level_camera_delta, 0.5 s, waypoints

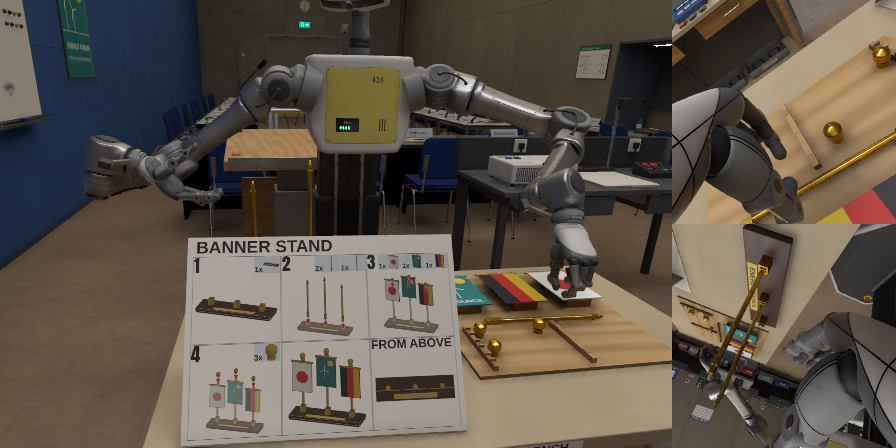R -298 216 1041, 94 -33 -9, 34 93 16, 104, tips 9 -10 133, 25 112 135, 7 113 135, -11 113 131. L 489 433 897, -8 100 0, -9 0 100, 10, tips 17 -32 122, 18 -70 123, 6 -47 80, -11 -44 71. Base. Camera 509, 1 31 95, 100 -2 0

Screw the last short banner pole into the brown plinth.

L516508501501498492499t500500501i500500500m500501500r500500500 B500500500
